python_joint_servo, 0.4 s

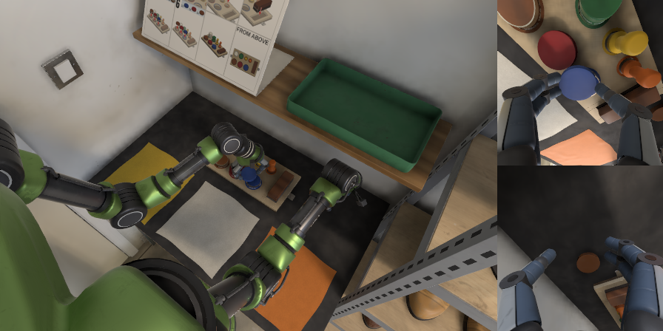R joints 6 23 84 -11 -68 -164, 668 -299 71, 0 0 -100, -93 36 0, 73, tips 0 -46 145, 12 45 146, -12 44 146. L joints -22 15 95 14 -72 159, 574 -1 69, 1 1 -100, 73 -68 1, 49, tips 0 31 145, 12 -36 147, -12 -35 146. Torso joints 599. Base. Camera 131 -308 991, 43 30 -85, 59 -80 1
right.servo_j([0.099, 0.407, 1.463, -0.191, -1.192, -2.859])
right.gripper.move(0.073)
right.move_thumb(0.000, -0.046, 0.145)
right.move_index(0.012, 0.045, 0.146)
right.move_middle(-0.012, 0.044, 0.146)
left.servo_j([-0.380, 0.268, 1.658, 0.239, -1.259, 2.770])
left.gripper.move(0.049)
left.move_thumb(0.000, 0.031, 0.145)
left.move_index(0.012, -0.036, 0.147)
left.move_middle(-0.012, -0.035, 0.146)
torso.move(0.599)
base.move(0.000, 0.000, 0.000)

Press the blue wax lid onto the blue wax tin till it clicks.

right.gripper.move(0.074)
right.move_middle(-0.012, 0.045, 0.146)
left.servo_j([-0.416, 0.283, 1.595, 0.230, -1.202, 2.790])
left.gripper.move(0.034)
left.move_thumb(0.000, 0.017, 0.141)
left.move_index(0.012, -0.023, 0.145)
left.move_middle(-0.012, -0.021, 0.144)
